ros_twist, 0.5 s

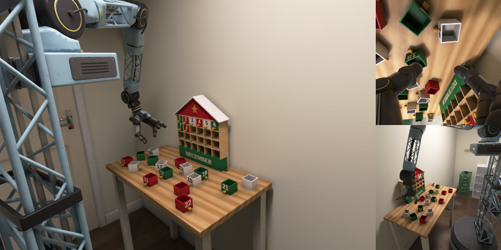R 676 307 148, 17 -25 -95, 98 -5 19, 60, tips 0 -43 176, 30 123 158, 0 40 178, -30 125 157. Camera -295 -697 562, 78 57 -25, 57 -82 -7

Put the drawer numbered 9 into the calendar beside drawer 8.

twist: {linear: {x: -0.033, y: 0.124, z: -0.064}, angular: {x: 0.41, y: -0.09, z: -1.16}}
gripper: {position: 0.061}
thumb: {thumb_x: 0.000, thumb_y: 0.000, thumb_z: 0.000}
index: {index_x: 0.000, index_y: 0.000, index_z: 0.000}
middle: {middle_x: 0.000, middle_y: 0.000, middle_z: 0.000}
ring: {ring_x: 0.000, ring_y: 0.000, ring_z: 0.000}
